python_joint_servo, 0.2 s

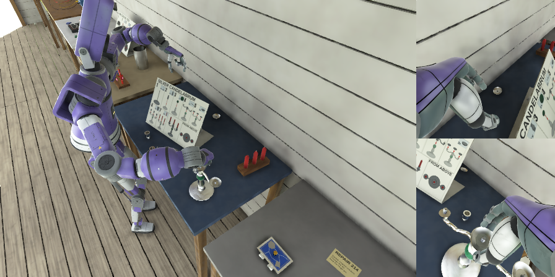R joints 62 62 -42 75 103 -77 -45, 479 -347 190, -12 11 -99, 62 78 1, 48, tips 15 15 124, 24 77 126, 6 78 125, -10 40 63. L joints 85 91 -59 132 83 -63 57, 381 265 332, 4 -34 -94, -100 -9 -1, 37, tips 15 -11 124, 15 -82 125, 6 -44 74, -10 -40 66. Torso joints 525. Base. Camera 473 -1043 1035, 4 72 -70, 100 -7 -1
right.servo_j([1.088, 1.076, -0.739, 1.316, 1.802, -1.342, -0.792])
right.gripper.move(0.048)
right.move_thumb(0.015, 0.015, 0.124)
right.move_index(0.024, 0.077, 0.126)
right.move_middle(0.006, 0.078, 0.125)
right.move_ring(-0.010, 0.040, 0.063)
left.servo_j([1.491, 1.585, -1.030, 2.309, 1.452, -1.099, 0.992])
left.gripper.move(0.037)
left.move_thumb(0.015, -0.011, 0.124)
left.move_index(0.015, -0.082, 0.125)
left.move_middle(0.006, -0.044, 0.074)
left.move_ring(-0.010, -0.040, 0.066)
torso.move(0.525)
base.move(0.000, 0.000, 0.000)

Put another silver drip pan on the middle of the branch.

right.gripper.move(0.033)
right.move_thumb(0.015, 0.018, 0.124)
right.move_index(0.024, 0.075, 0.125)
left.move_ring(-0.010, -0.041, 0.065)
